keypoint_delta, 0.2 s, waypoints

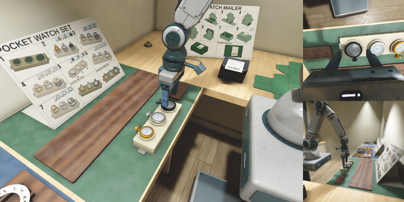R 73 388 491, 0 100 0, -48 0 -88, 71. Base. Camera 468, 1 64 77, 100 -2 0

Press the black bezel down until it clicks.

R506462496513499523487499476 B500500500
